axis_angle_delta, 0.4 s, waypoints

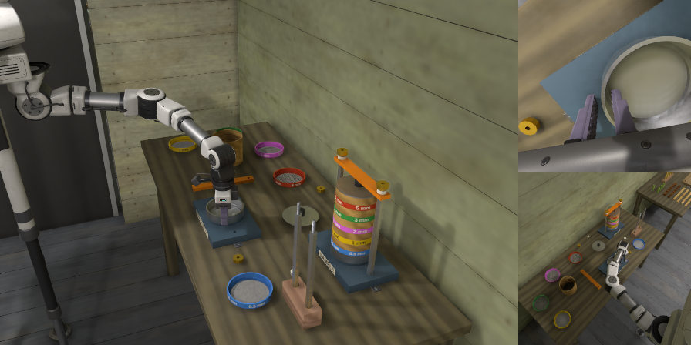R 661 -465 814, 0 1 -100, 48 88 1, 20. Base. Camera 113 -1584 1673, 45 75 -49, 86 -52 0

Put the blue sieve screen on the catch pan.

position: -0.1 0.0 2.3; rotation: 0.79 -0.60 0.11 0.1
